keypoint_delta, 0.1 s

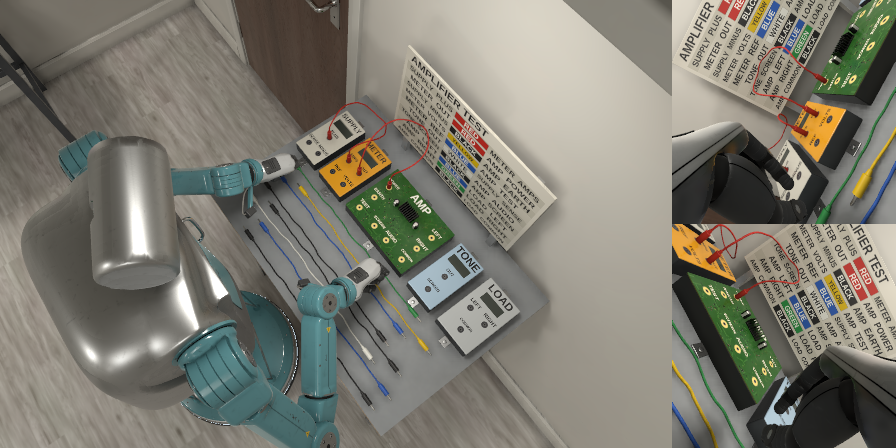R 96 1240 332, 39 92 -1, 64 -26 73, 6, tips 15 32 124, 15 62 125, 7 44 74. L -128 1242 633, 10 92 38, -88 26 -40, 6, tips 15 -32 124, 16 -62 125, 7 -44 74. Base. Camera 1348, 0 93 36, 100 0 0

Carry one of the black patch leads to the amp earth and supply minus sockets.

R496513498506492460514493465t500500501i500501500m499500500 L504513489474489521466493519t500499500i500500500m500500500 B500500500
